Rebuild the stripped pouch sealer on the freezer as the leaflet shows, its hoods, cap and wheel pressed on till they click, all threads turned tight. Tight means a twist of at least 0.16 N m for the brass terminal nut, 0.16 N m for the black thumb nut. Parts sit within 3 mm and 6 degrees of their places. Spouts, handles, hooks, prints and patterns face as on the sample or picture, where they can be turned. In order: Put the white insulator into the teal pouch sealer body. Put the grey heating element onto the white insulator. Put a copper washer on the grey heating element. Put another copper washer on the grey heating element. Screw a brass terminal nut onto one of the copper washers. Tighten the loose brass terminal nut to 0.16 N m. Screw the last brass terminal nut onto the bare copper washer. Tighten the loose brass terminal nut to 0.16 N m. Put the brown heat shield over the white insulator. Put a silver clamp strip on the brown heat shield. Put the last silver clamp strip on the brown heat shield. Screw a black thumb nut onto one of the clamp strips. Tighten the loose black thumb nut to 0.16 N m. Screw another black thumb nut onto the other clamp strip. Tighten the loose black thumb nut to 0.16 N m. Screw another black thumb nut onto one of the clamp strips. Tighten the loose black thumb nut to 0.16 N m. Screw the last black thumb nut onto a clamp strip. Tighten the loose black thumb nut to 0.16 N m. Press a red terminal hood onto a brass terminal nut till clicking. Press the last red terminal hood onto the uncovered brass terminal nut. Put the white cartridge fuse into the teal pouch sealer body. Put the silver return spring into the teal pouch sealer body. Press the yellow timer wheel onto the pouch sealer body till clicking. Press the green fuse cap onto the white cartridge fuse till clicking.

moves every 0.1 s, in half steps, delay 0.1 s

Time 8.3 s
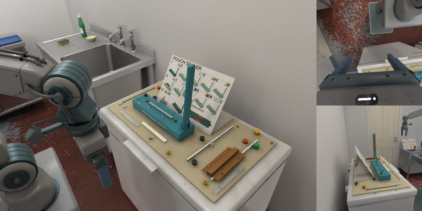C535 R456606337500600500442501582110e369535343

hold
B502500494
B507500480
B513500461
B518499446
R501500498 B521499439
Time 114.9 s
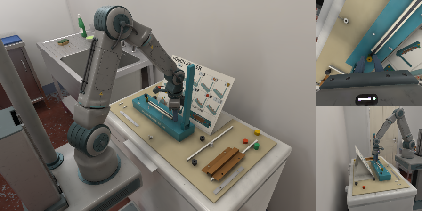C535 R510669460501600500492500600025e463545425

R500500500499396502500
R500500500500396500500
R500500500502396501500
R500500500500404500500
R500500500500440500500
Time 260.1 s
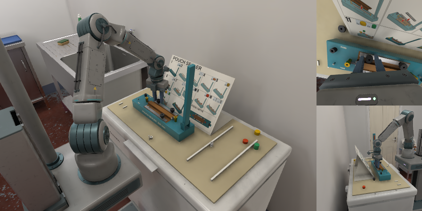C535 R489669499500600500586500449030e438557453

R500500500500456500500
R501500498500416500500
R501500498500396500500
R501500498500394500500
R500500500500394500500
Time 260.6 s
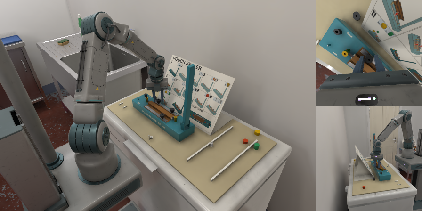C535 R489669499500600500598500519030e444554450

R500500500500392500500
R500498500500392500500
R500498500500394500500
R498500499500394500500
R500500500500392500500
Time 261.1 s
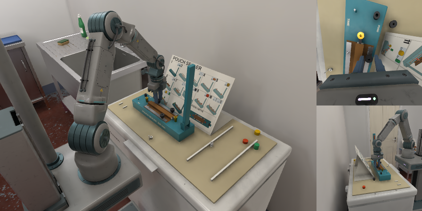C535 R489669499501600500537500593030e452553445

R501500498500392500500
R501500498500394500500
R500500500500394500500
R500500500500394500500
R500500500500392500500
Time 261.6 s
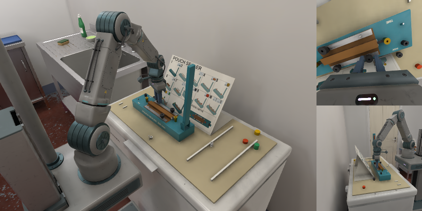C535 R489669499501600501433500574030e460552441

R500500500500392500500
R500500500500394500500
R500500500500394500500
R498500499500392500500
R501500498498392499500
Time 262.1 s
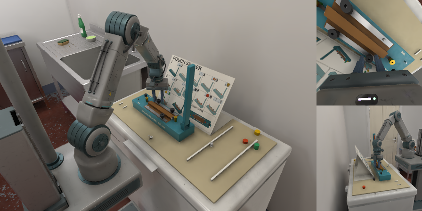C535 R489669499501600501400501493030e468553437

R500500500498394499500
R500500500500394500500
R500500500500394500500
R501500498500394500500
R500500500500392500500
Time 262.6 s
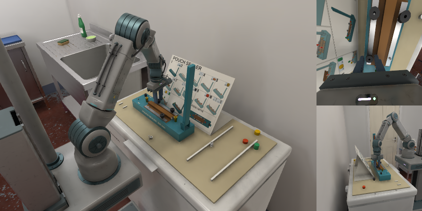C535 R490669499501600500452501412030e477555433

R500500500499392502500
R500500500500394500500
R500500500500394500500
R498500499500392500500
R500500500500400500500
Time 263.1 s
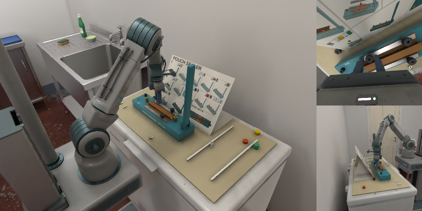C535 R490669499501600500549499413030e486559429

R500500500500438500500
hold
hold
R501500498500500500500
hold
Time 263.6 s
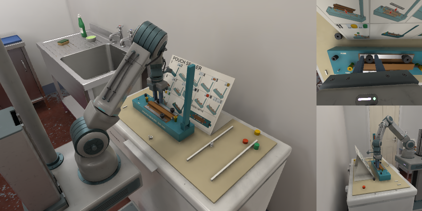C535 R490669499502600500571499430030e489561428

R500500500
R499500502500500500484
R500500500
hold
hold
R500500500500508500492
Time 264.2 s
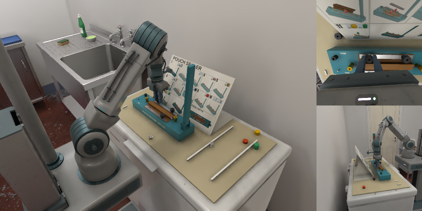C535 R490669499502600500571499430022e489561428

R500500500500546500500
R500500500500586500500
R500500500500604500500
R500500500500606500500
R500500500500606500500
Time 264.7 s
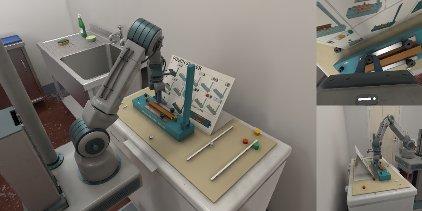C535 R490669499501600500516500401022e482557431

R500500500500606500500
R499500502500608500500
R499500502500608500500
R499500502500606500500
R499500502500606500500
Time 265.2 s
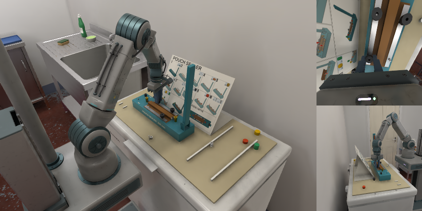C535 R490669499501600500425500433022e473554435

R499500502500608500500
R500500503500608500500
R500500503500606500500
R500500503500606500500
R502500501500608500500e476498512
